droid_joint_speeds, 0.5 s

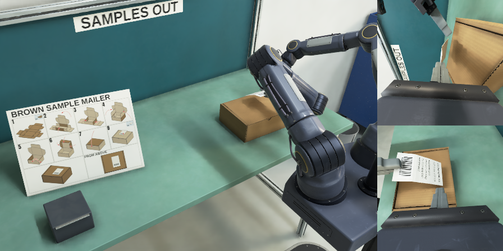R joints 20 56 29 70 1 57 -91, 598 -89 132, 2 71 -71, 100 -4 0, 0. L joints -15 67 35 114 44 -100 -138, 508 -25 170, 95 18 -25, -26 1 -97, 0. Torso joints 569. Base. Camera -386 938 923, 68 -44 -59, -53 -85 2

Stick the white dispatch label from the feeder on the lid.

[-0.01, 0.01, 0.00, -0.01, 0.00, 0.00, 0.01, 1.00, -0.01, 0.14, -0.10, -0.03, -0.08, -0.02, 0.11, 1.00, 0.000, 0.000, 0.000, 0.000]
